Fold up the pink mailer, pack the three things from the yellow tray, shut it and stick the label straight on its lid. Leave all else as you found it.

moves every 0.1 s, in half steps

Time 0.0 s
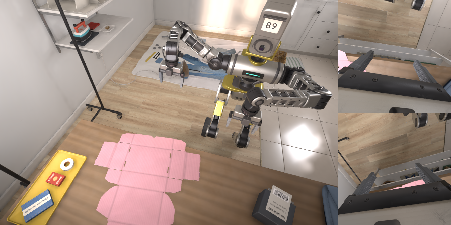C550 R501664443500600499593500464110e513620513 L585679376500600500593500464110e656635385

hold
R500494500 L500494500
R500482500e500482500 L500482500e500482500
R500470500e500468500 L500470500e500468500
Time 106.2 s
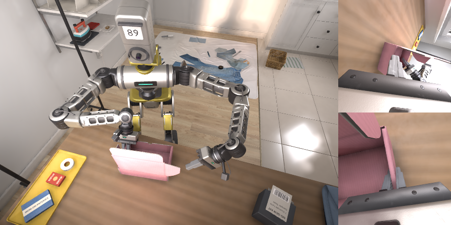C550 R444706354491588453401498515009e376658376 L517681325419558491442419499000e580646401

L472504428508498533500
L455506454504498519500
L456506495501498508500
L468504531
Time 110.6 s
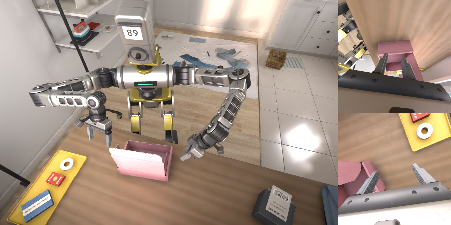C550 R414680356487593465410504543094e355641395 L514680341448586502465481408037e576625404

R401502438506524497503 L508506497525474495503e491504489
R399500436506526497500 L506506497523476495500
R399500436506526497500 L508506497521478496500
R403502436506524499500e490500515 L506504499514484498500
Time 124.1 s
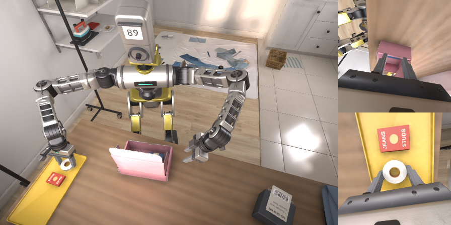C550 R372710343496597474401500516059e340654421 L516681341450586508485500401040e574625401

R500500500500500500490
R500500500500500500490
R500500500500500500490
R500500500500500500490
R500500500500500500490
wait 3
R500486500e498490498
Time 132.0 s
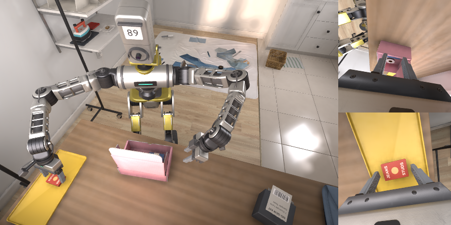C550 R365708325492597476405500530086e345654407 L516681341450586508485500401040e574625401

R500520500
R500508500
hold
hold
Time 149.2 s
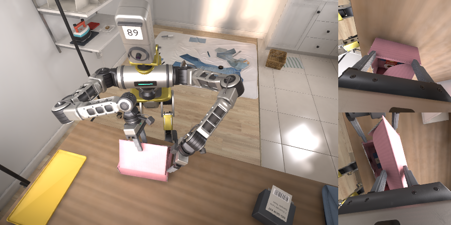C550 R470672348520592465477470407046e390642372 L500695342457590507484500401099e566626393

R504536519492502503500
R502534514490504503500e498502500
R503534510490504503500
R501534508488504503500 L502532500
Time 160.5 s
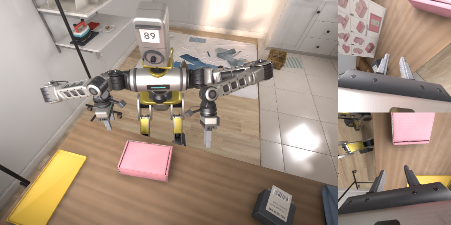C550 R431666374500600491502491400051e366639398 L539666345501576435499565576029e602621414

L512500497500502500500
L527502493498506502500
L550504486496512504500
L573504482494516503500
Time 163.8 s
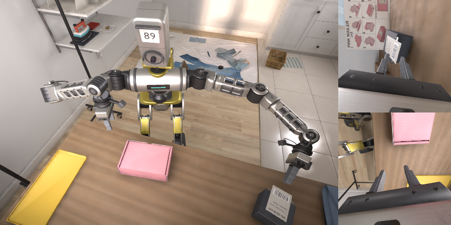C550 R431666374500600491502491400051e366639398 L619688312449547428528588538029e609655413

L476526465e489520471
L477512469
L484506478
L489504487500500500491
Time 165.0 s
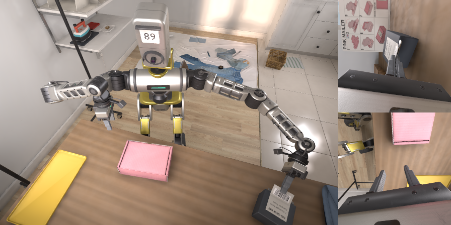C550 R431666374500600491502491400051e367639398 L614691305450547427527588538000e607658407

hold
L502498500
L502492502
L502482502
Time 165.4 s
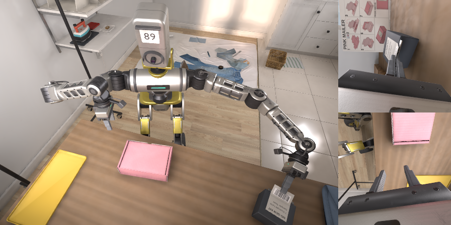C550 R431666374500600492502492400051e367639398 L614690304450547427527588538000e607657407

L502474502
L504462504
L500452502
L502440502498500502500
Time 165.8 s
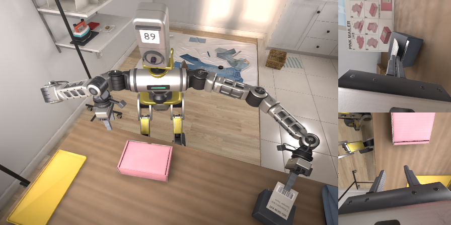C550 R431666374500600491502491400051e367639398 L614683305450547427527588538000e607655408

L504434504496500504500
L505434507493500505500
L505440509493500505500
L505456507496500504500
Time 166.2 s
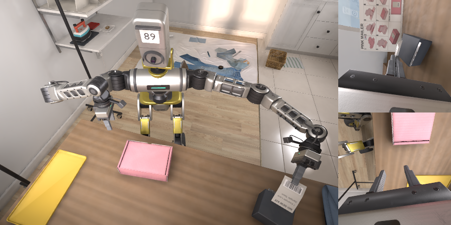C550 R431666374500600491502491400051e367639398 L615670306449543426525590535000e608651410

L504472504496500502500
L502486502
hold
hold
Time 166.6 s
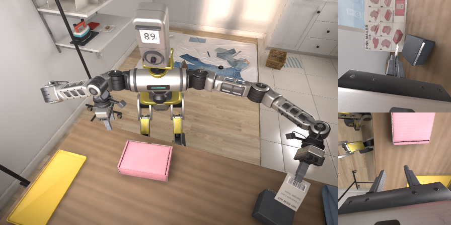C550 R431666374500600491502491400051e367639398 L616665307448541425524591533000e608651411

hold
L490500503
L473500505500498502500
L449500508500494502500
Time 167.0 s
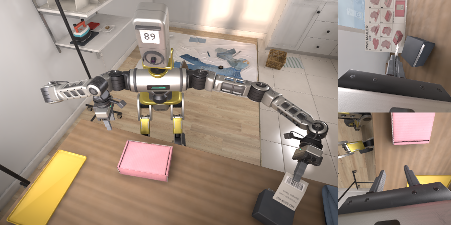C550 R431666374500600491502491400051e367639398 L613665308448540425523591533000e609651413

L426500513500492500500
L409498520500490500500
L401498521500490500500
L397500520500490500500
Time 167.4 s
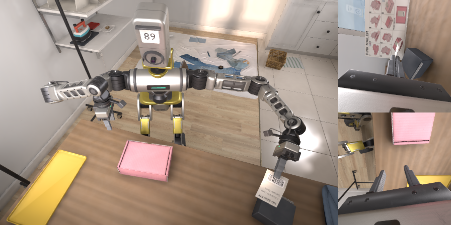C550 R431666374500600492502492400051e367639398 L595665311454541421521591535000e613652426

L395500520500490502500
L395500520500490502500
L395500520502490502500e498492502
L395500520502490500500e497490490
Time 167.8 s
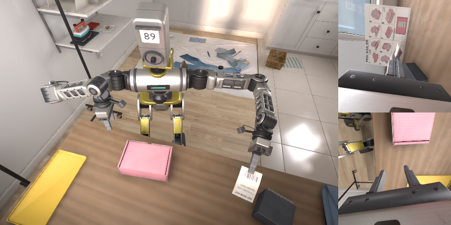C550 R431666374500600492502492400051e367639398 L572665315461541418517591537000e613651429

L395500518500490500500e496490479
L397502518500490502500
L397500516500488502500
L397500516498488502500
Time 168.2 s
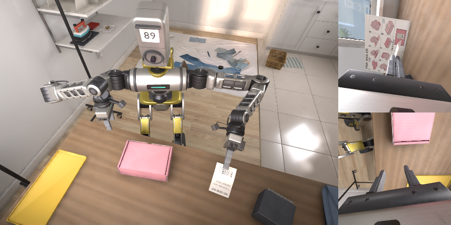C550 R431666374500600491502491400051e366639398 L549665319467540415514591538000e612649422

L397500516498488502500
L399500518498488502500e467486418
L399500518500488500500
L400500525500488500500
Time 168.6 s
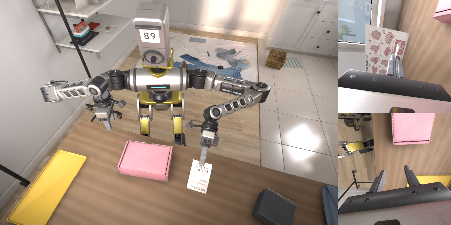C550 R431666374500600491502491400051e366639398 L527665323474539412511592538000e605647404

L404504531500490502500
L407504541498492502500
L408506548498494500500e415484416
L409506552498494500500e403484418
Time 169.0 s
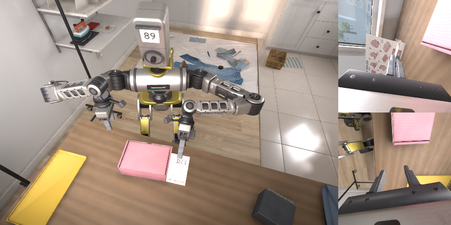C550 R431666374500600491502491400051e367639398 L506666331480538410508592537000e589645385

L413506554498494500500e390488425
L415508553498494500500e383490434
L416516551e375470451
L418522547498498500500e377448467
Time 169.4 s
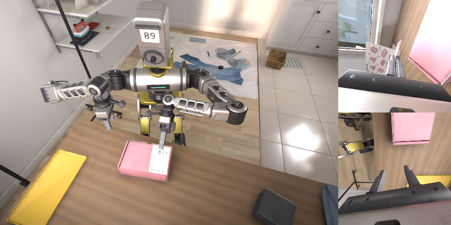C550 R431666374500600492502492400051e366639398 L487668343483537409506593536000e564641370

R500500500500500500497 L425528542498498502500e377440486
R503504492500502496500 L431532536498498502500e386452495
R508510483499502492493 L440530531498500500500e401466503
R516518468500504484500 L457522523498500500500e429478506
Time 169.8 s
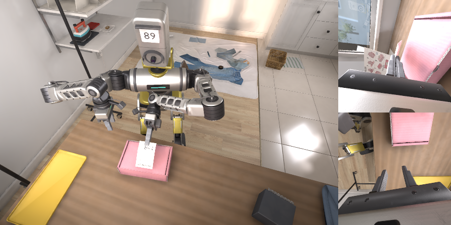C550 R432667372503600491501491400041e366640398 L472674351484535408505594534000e540630368

R521526454501508476493 L474516515e453486507
R527534443500510470500 L487526507e469488506
R530538437498510466500 L496538504e471490507
R532538433500510466500 L501542506e471490507
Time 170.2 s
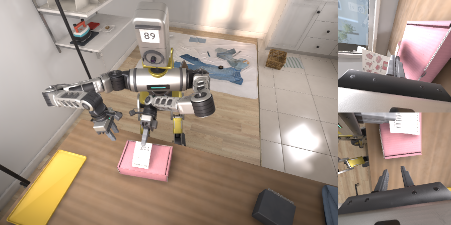C550 R437674360523597491493493401034e365646398 L468680353484534407505594534000e531628370

R532536435500510466500 L503538510e467488510
R529534441500508468500 L503536512e464488512
R524530448501508472500 L502534514e467492510
R519520462500506480500 L503526510e477498505
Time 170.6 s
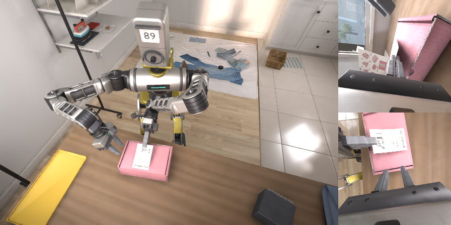C550 R443682347544589490485497401034e365651397 L469688355484534407505594534000e523626372

R511512477499504488500 L501520506
R505506491
L500504500
hold
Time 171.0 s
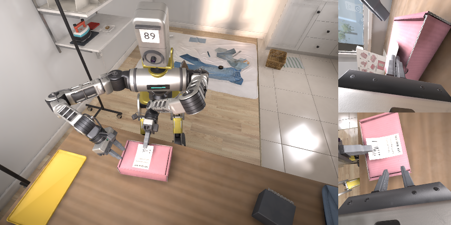C550 R445683344549587490483497401034e365653397 L469691356484534407505594534000e522627372

L500500500
R502500498
R512500497
R527504495
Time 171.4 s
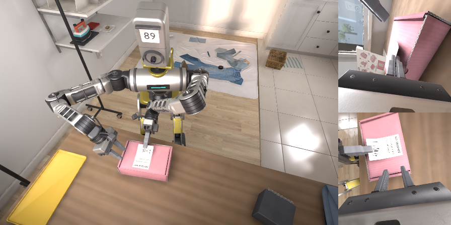C550 R446683344549587489483497401034e366653396 L469691356484534407505594534000e522627372

R554508490
R576512487
R580520485
R572530486
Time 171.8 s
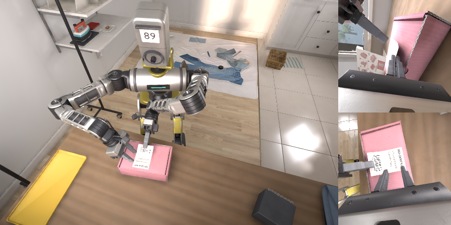C550 R460686342549587490483497401034e374654386 L469691356484534407505594534000e522627372

R551538492
R529540495
R512532497
R506526499500500500497 L498496502498502502510
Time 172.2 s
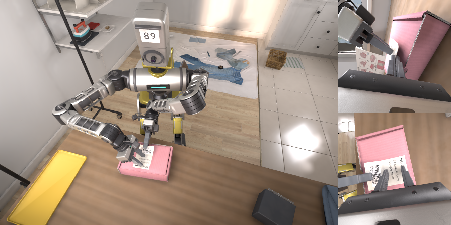C550 R468692341549586489483497401034e379656382 L469692356485535408506594535000e522627372

R506526499 L498494502498502502509
hold
hold
hold
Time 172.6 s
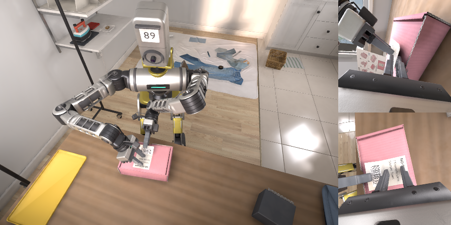C550 R468692341549586490484498401032e379657382 L469691356484534407506594534008e522627372

L500500504
L503500508
L506494519504500498500
L511486523512500497510
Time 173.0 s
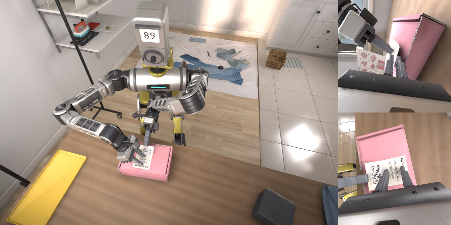C550 R468692341549586490484498401032e379657382 L469690359484535408506594535008e521626372

L522472517524500499500
L534460506536500500512
R504518498 L550452490544502505500e649454513
R506510501500500502509 L565450475547504514513e683464534
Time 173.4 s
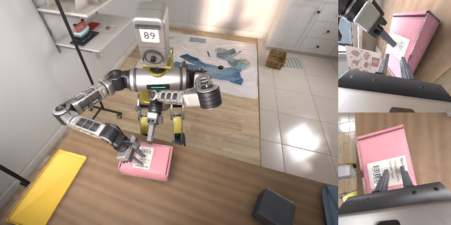C550 R468692341549586490484498401031e379657381 L477682361483556419506583556030e542619373

R510500503 L576454467544506519500e695488553
R513488508498500500528 L581460465540506519513
R517478512 L587466460538506519500
R524478517498500500515 L594472455538508521510
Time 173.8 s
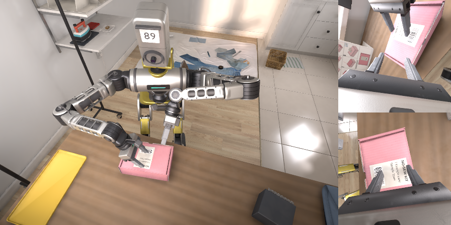C550 R470690342549586490484498401063e380656380 L494673354471575441498561579056e582621386

R528494517 L596480455534510520500
R526512515 L587482460530510518504
R517526510e507504495 L566488469523508513500
R507534505 L545494479515506508500
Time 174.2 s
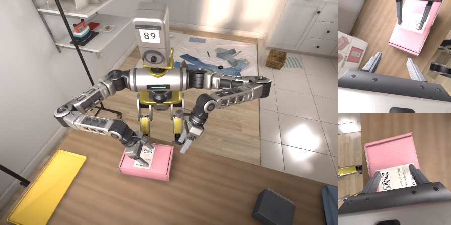C550 R476692345549587489484497401079e383655378 L512669345456581461497542591070e600633400

R502528502 L523498489
R500526502 L507500495502500500500
R500522502 L500502498
R498512502
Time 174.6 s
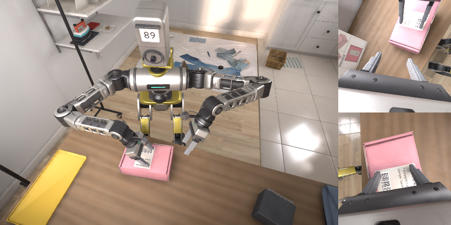C550 R476693345550586489484496401078e382656379 L515668344455582464497539592070e601634401

R487498505
R473482507
R457478507
R445490510
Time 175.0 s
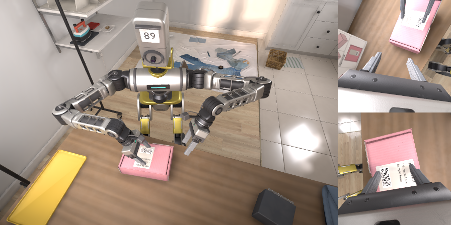C550 R471690346549586489484497401079e379655381 L515669344455582464497539592070e601634401

R450512510
R465528506
R484532502
R494526501
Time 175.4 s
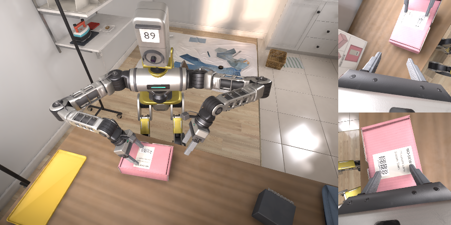C550 R463693348550586489484496401079e373657388 L515668344455582464497539592070e601634401

R494528501
hold
hold
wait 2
L498500498
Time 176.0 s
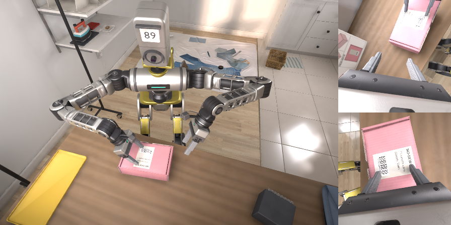C550 R463693348551585488484496401079e372657388 L515669344455582464497539592070e601634401

L496500496
hold
hold
hold
R492516501
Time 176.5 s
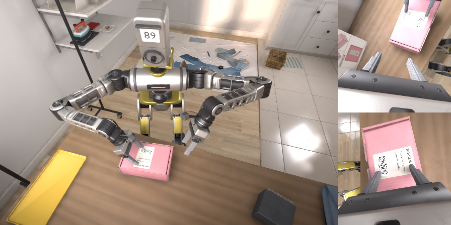C550 R463693348551585488484496401079e372657388 L515669344455582464497539592070e601634401

R486500502
R473470505
R463438510502500504500
R440430517502500504500
